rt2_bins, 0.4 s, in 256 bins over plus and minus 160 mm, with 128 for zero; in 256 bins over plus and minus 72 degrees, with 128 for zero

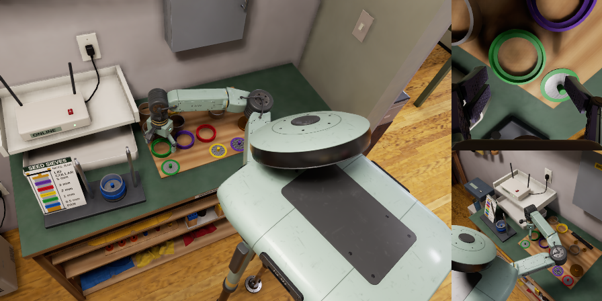R 675 47 874, -1 0 -100, -91 -40 1, 100. Base. Camera -50 462 1975, 40 -44 -80, -64 -76 11

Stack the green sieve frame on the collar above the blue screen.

0 140 122 118 128 128 128 43 128 128 128
